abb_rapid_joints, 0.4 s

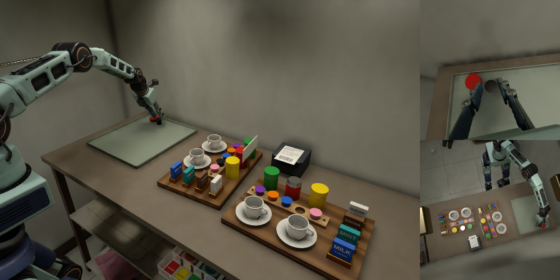R joints -21 74 -4 46 -4 30 15, 803 251 837, 49 8 -87, 16 -99 0, 42. Torso joints 386. Base. Camera -111 -747 1424, 71 51 -49, 58 -81 -1
MoveAbsJ [-21.3,74.0,-3.9,46.4,-4.1,30.5,15.0], vmax, fine, tool0;
g_MoveTo 41.8;
Set_torso [386.0];
Set_base [0.0,0.0,0.0];

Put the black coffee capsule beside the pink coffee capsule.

MoveAbsJ [-21.2,75.2,-4.0,45.9,-4.1,29.6,15.1], vmax, fine, tool0;
